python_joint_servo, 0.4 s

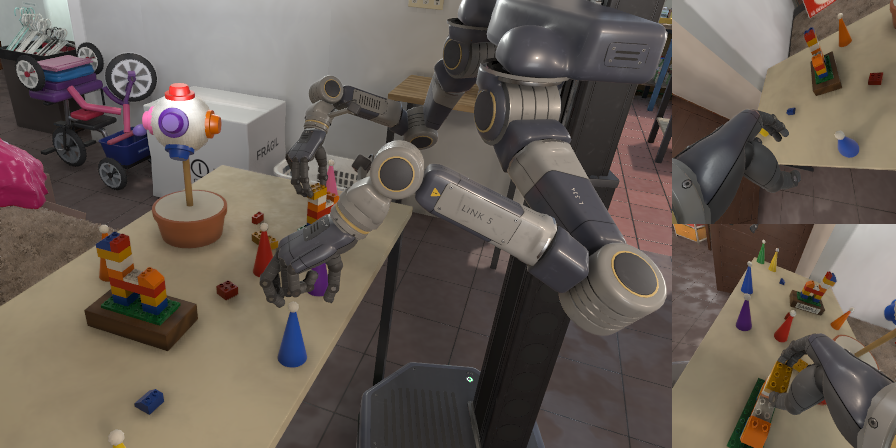R joints 61 39 -73 102 70 -83 -24, 411 -124 878, -21 16 -96, 56 83 1, 42, tips 14 16 124, 24 73 125, 7 73 125, -10 43 55, -22 42 51. L joints 105 62 -83 122 56 -75 20, 377 389 952, 0 0 -100, -99 -17 0, 56, tips 15 -11 124, 24 -82 125, 7 -82 125, -10 -40 66, -21 -39 60. Torso joints 575. Base. Camera 316 1010 1422, 3 -87 -49, -100 -6 5
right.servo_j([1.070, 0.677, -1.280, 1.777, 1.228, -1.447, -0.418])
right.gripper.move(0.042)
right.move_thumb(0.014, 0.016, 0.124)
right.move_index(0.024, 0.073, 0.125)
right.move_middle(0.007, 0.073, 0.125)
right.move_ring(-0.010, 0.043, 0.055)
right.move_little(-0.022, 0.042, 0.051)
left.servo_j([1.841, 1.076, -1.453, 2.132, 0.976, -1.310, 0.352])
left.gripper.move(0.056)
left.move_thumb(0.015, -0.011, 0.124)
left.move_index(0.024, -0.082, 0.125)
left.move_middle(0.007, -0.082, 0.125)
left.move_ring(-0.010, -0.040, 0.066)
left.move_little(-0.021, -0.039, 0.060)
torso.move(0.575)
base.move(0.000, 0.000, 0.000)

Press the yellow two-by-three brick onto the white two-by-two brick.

right.servo_j([1.406, 0.581, -1.405, 1.937, 1.225, -1.576, -0.510])
right.gripper.move(0.027)
right.move_thumb(0.017, 0.039, 0.120)
right.move_index(0.022, 0.062, 0.123)
right.move_middle(0.006, 0.063, 0.122)
right.move_ring(-0.010, 0.044, 0.055)
right.move_little(-0.021, 0.042, 0.051)
left.servo_j([1.839, 1.077, -1.452, 2.130, 0.975, -1.311, 0.353])
